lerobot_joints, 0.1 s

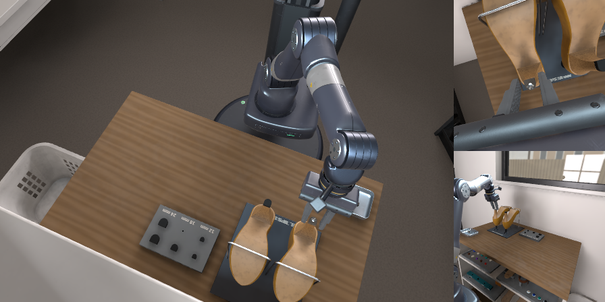R joints -18 33 43 -9 85 26, 620 147 208, 34 -6 -94, -15 -99 0, 31. Torso joints 273. Base. Camera 891 -4 978, -45 -10 -89, -25 97 2
{"j1.pos": -18.2, "j2.pos": 33.2, "j3.pos": 43.3, "j4.pos": -9.2, "j5.pos": 85.3, "j6.pos": 25.9, "grip.pos": 28, "t1.pos": 272.9, "forward.pos": 0.0, "left.pos": 0.0, "turn_left.pos": 0.0}

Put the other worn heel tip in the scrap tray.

{"j1.pos": -18.2, "j2.pos": 33.2, "j3.pos": 43.2, "j4.pos": -9.2, "j5.pos": 85.4, "j6.pos": 25.9, "grip.pos": 0, "t1.pos": 272.9, "forward.pos": 0.1, "left.pos": 0.0, "turn_left.pos": 0.0}
